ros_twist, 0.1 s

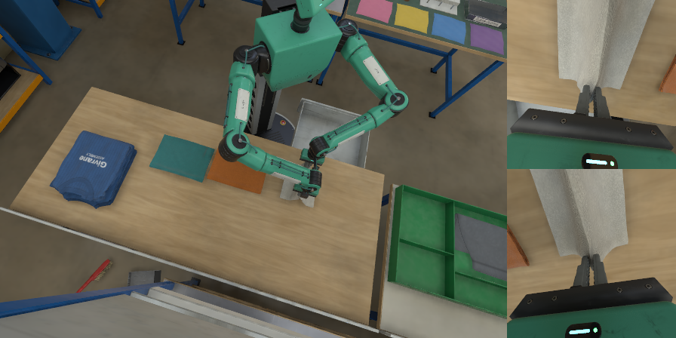R 630 -168 903, 0 0 -100, 64 77 0, 8. L 502 -65 903, 1 0 -100, -63 -77 -1, 8. Base. Camera 832 -616 2123, -31 21 -93, 40 91 8

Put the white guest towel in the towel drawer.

right_twist: {linear: {x: 0.000, y: -0.004, z: 0.098}, angular: {x: 0.00, y: 0.00, z: 0.00}}
right_gripper: {position: 0.006}
left_twist: {linear: {x: -0.004, y: 0.000, z: 0.097}, angular: {x: 0.00, y: 0.00, z: 0.00}}
left_gripper: {position: 0.006}
cmd_vel: {linear: {x: 0.000, y: 0.000}, angular: {z: 0.00}}
